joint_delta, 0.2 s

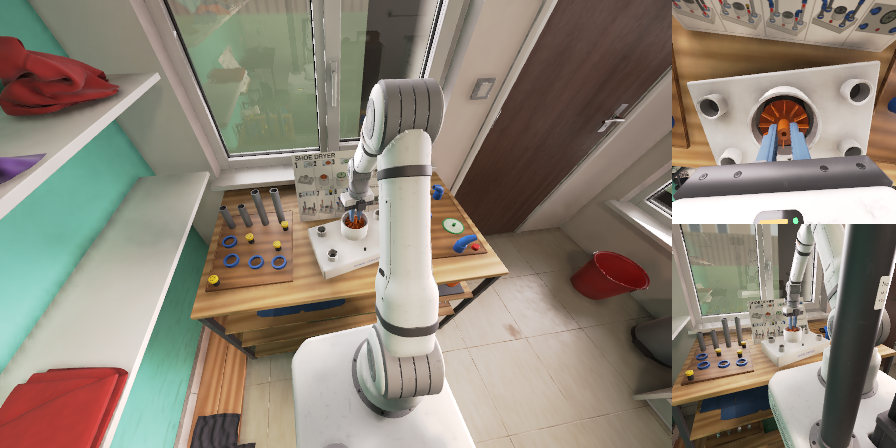R joints 7 34 108 1 37 -15, 568 -58 149, 0 1 -100, 14 -99 -1, 17. Torso joints 521. Base. Head -12 49. Camera 0 134 790, 65 -13 -75, -20 -98 0

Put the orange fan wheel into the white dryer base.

R501506501500494499491 B500500500
